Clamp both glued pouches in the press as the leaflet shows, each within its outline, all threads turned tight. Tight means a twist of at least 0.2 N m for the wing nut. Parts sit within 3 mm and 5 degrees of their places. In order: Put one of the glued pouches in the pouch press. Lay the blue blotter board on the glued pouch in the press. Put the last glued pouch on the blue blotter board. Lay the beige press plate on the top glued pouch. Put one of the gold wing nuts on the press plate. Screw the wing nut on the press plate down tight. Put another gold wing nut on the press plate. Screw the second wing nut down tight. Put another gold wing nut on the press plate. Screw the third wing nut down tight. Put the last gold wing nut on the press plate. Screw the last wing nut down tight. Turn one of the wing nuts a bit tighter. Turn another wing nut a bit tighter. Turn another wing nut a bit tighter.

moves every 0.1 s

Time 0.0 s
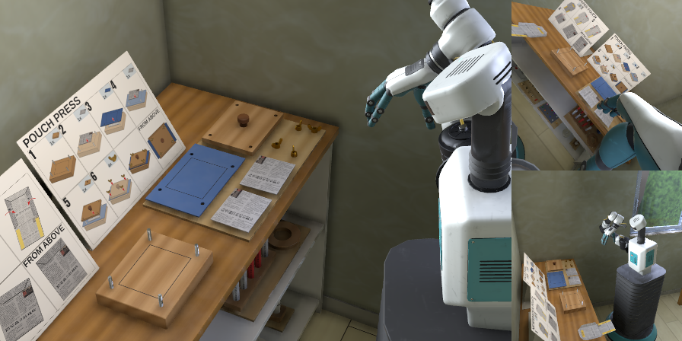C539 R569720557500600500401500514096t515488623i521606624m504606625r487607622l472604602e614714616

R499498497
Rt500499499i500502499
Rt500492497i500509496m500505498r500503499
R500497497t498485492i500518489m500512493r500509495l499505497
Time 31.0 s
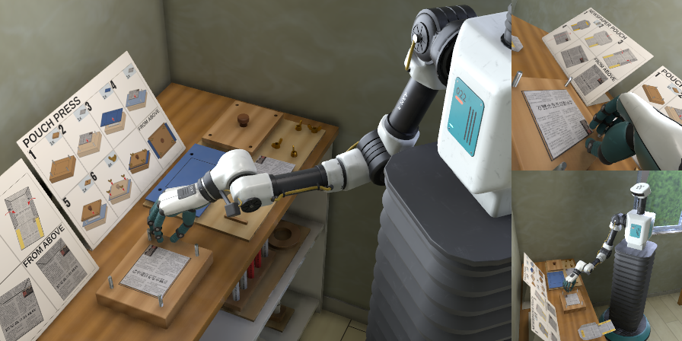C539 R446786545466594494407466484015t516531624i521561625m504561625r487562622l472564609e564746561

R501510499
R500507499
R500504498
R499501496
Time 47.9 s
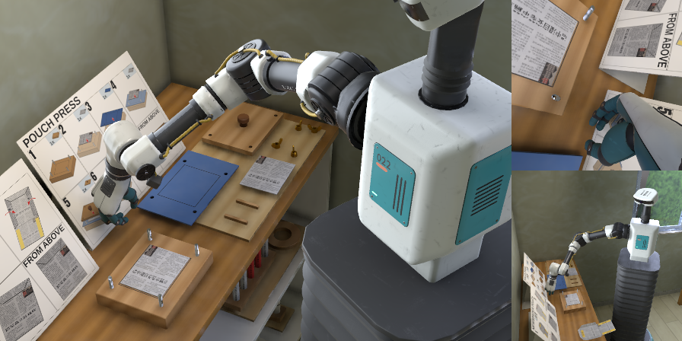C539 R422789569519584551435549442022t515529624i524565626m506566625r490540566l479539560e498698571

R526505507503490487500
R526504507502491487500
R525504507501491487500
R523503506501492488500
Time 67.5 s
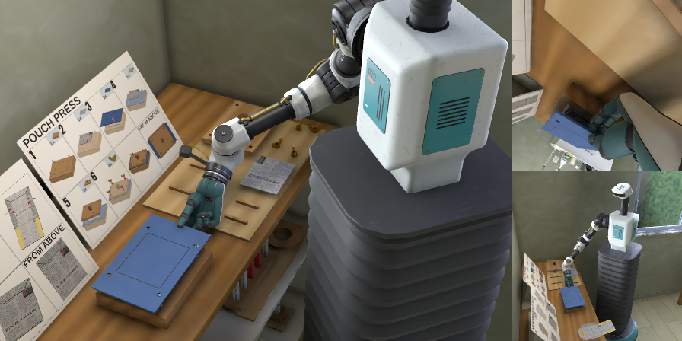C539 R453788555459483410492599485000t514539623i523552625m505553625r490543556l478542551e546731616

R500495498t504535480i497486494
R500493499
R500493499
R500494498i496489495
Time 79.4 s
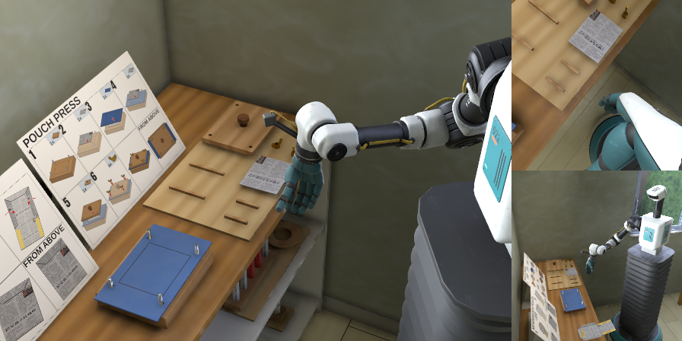C539 R511777558463576446520563575096t515480619i521612621m504612622r488613619l472609598e605731570

R496497519513486503500t501508502i500491503m500495501
R497497519513486502500t501500500i500499500m501500500
R497497518512486502500t500499500m500501500
R497498516512486502500
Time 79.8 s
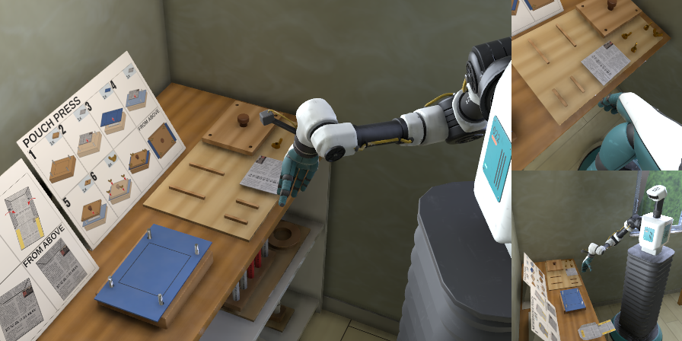C539 R510776566471584454500548588096t515482620i521610621m504611622r488613619l472609598e605729572

R497498515512485502500
R497498514511485502500i500501500
R497498514511485502500
R497499514511485502500
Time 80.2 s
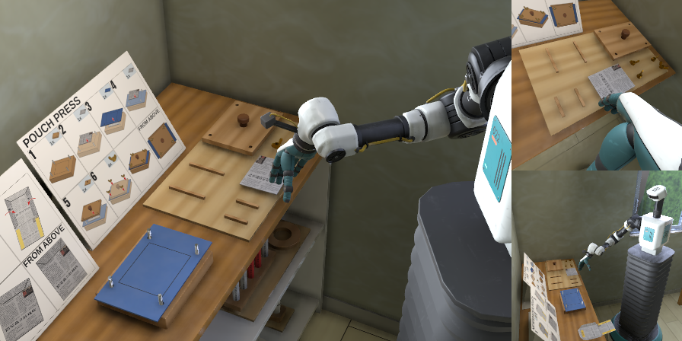C539 R509776573478590463479533592096t515482620i521612621m504612622r488613619l472609598e606728574

R497500514512485501500
R496500514511485501500
R495500513511485501500
R495500514511485501500
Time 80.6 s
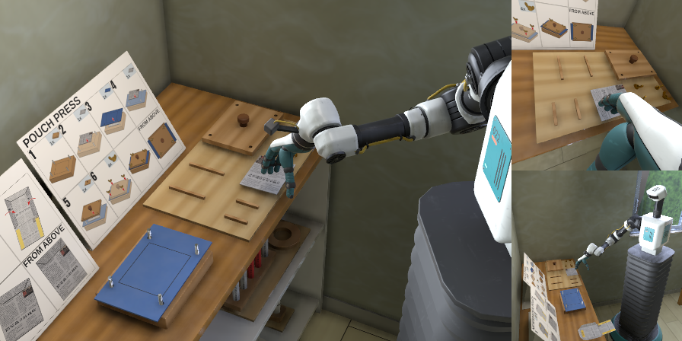C539 R507777580484595473458518589096t515482620i521612621m504612622r488613619l472609598e607726576

R495501513510485501500
R494501515510484501500
R493501516510484500500
R493502518510484500500
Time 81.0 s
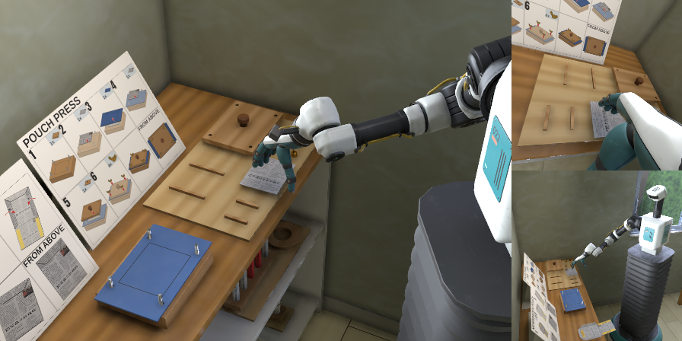C539 R505778587488598484438505578096t515482620i521612621m504612622r488613619l472609598e608724578

R493503519509484500500
R493504521508484499500
R493505525508483498500
R494506528508483498500
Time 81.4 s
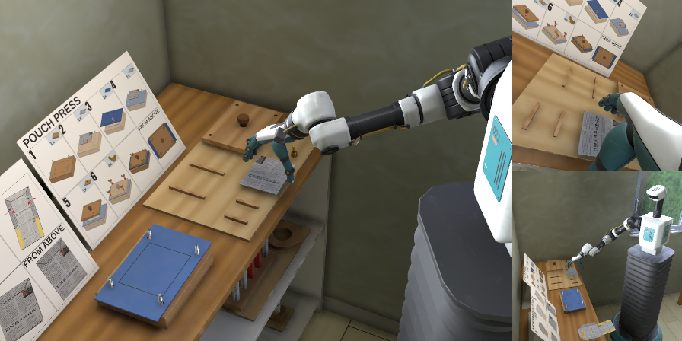C539 R502781598493600494421498561096t515482620i521612621m504612622r488613619l472609598e606720581

R496508531507484498500
R497509532506484497500
R499507527504487498500
R500504521503490499500
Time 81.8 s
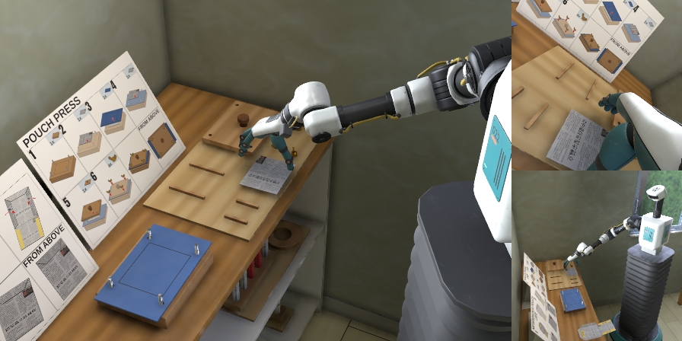C539 R501785611497600500410498543096t515482620i521612621m504612622r488613619l472609598e602717584

R501502511
R500499503
R500498499501500500500
hold
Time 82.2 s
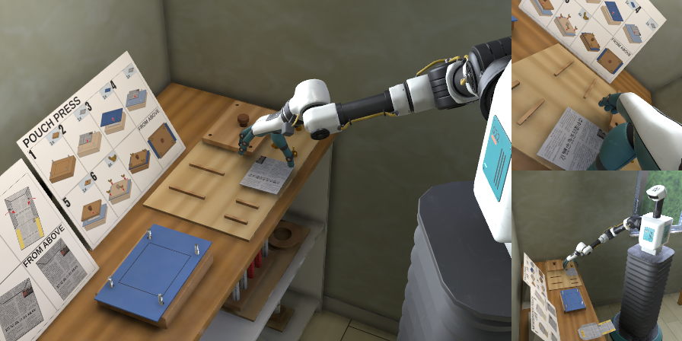C539 R501785613497600501409497540096t515482620i521612621m504612622r488613619l472609598e601717585

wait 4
R501498498
hold
hold
hold
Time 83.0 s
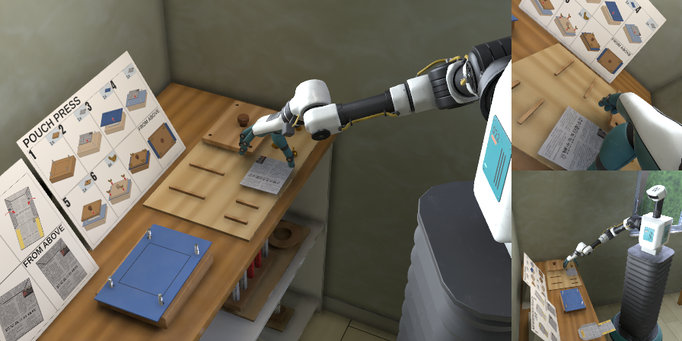C539 R502785612497600501409497541096t515482620i521612621m504612622r488613619l472609598e602716585

R500509499
R500520500
R501525499
R501523499
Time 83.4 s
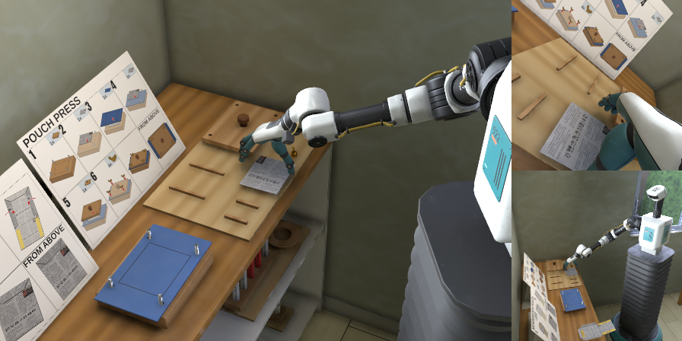C539 R502792613498600501409497541096t515482620i521612621m504612622r488613619l472609598e600722580

R500518498
R500513498
hold
R501501499
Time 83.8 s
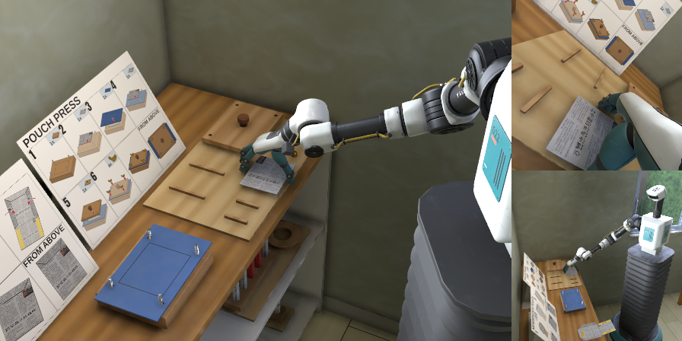C539 R502799613498600501409497541096t515482620i521612621m504612622r488613619l472609598e598726576

hold
hold
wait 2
Rt500511505i500488504m500488503r500487503l500490507
Ri500487504
